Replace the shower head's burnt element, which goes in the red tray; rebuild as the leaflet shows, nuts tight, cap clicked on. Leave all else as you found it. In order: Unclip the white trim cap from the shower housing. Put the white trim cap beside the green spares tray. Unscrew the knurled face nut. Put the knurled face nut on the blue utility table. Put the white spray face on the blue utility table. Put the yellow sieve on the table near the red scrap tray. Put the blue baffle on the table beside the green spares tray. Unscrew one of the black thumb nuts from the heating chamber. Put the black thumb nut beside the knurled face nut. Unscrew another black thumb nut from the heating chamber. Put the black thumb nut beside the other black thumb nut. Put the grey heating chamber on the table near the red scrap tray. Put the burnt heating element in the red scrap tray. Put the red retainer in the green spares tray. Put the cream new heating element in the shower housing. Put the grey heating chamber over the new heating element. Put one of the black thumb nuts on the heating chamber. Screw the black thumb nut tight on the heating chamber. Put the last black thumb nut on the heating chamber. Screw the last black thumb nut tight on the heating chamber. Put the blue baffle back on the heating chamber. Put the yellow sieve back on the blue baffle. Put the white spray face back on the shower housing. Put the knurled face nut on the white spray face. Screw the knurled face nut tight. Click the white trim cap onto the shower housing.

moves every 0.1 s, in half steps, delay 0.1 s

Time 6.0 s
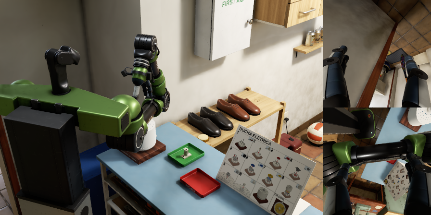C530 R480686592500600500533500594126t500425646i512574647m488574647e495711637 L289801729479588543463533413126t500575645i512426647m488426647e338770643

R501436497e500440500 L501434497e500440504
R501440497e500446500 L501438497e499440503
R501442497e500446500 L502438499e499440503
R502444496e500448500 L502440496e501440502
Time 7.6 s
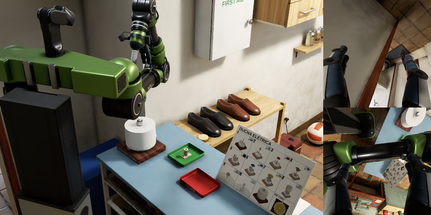C530 R480649591500600500533500594126t500425646i512574647m488574647e495673637 L289764729479588543463533413126t500575645i512426647m488426647e338734643

R502468496 L502466499e501458502
hold
hold
hold
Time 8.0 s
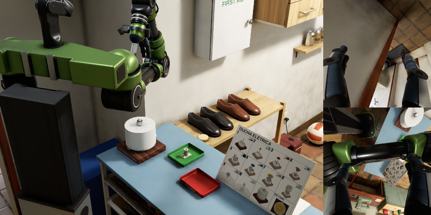C530 R480644591500600500533500594126t500425646i512574647m488574647e495668637 L289758729479588543463533413126t500575645i512426647m488426647e338727643

hold
R504494502484500505500
R506490510469500510500
R509488518456500516500
R512488523452500518500
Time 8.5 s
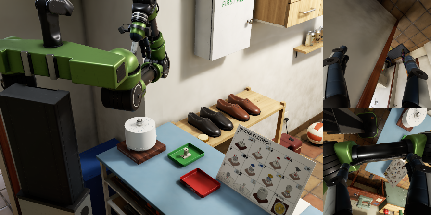C530 R480643592498600494533507594126t500425646i512574647m488574647e495670636 L289758729479588543463533413126t500575645i512426647m488426647e338727643

R513490525450500519500
R513490525450500519500
R510490524450500519500 L501496494
R510492524452500520500t500504500i500496500m500496500
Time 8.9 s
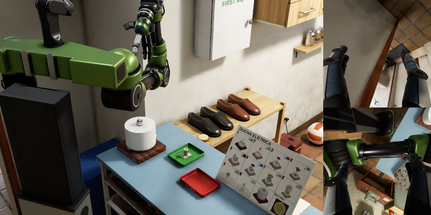C530 R481641596489594467531535589126t500425646i512574647m488574647e495680634 L289758729479588543463533413126t500575645i512426647m488426647e338727643

R509494525452502520500t500512500i500488500m500488500
R510496524453502522500
R509498523453502522500t500511499i500489499m500489499
R508500521454500524500t500511499i500490499m500490499
